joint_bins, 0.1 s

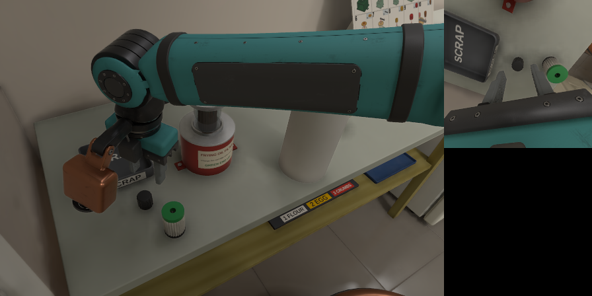R joints -64 5 98 -2 73 -86, 358 586 100, 7 5 -100, -49 -87 -7, 47. Camera -35 499 541, 71 -9 -70, -9 -100 5

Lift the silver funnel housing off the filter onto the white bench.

129 120 133 120 120 140 108
